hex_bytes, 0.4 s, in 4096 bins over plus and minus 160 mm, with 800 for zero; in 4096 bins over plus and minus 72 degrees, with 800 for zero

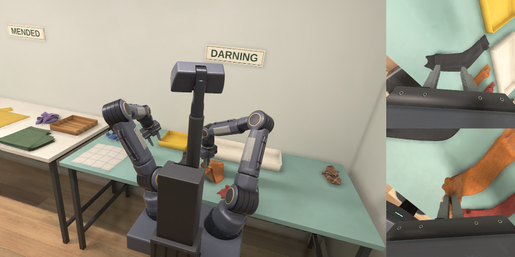R 134 740 1201, 5 100 7, 78 -8 62, 5. L -170 647 1275, 28 91 32, 72 -42 56, 44. Base. Camera 861, 3 40 92, 100 -8 0

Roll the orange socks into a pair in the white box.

8118A37687DE8167B4F388047FD8018008008009A4800800800
